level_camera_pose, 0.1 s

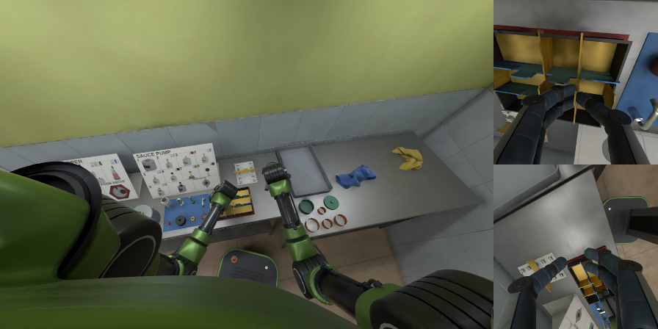R 116 769 376, 0 100 -1, -16 -1 -99, 26, tips 0 -22 145, 12 21 146, -12 21 146. L -132 908 328, 11 98 18, -98 14 -16, 0, tips 0 8 145, 12 -7 146, -12 -7 146. Base. Camera 970, 0 84 54, 100 0 0
R529692344500600499484499401026t500500500i500500500m500500500 L467727332511598518402514484000t500500500i500500500m500500500 B500500500

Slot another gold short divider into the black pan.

Rm500501500 L467727332511598518402514485002t500502500i500497500m500497500
